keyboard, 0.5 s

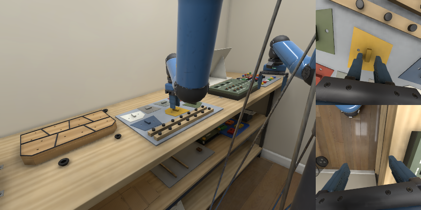R 592 276 835, 0 100 0, -79 0 62, 94. L 70 320 775, 1 100 0, -65 0 -76, 30. Base. Camera 364, -2 38 93, 100 6 0

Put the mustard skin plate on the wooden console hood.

L> d1 f17 x28
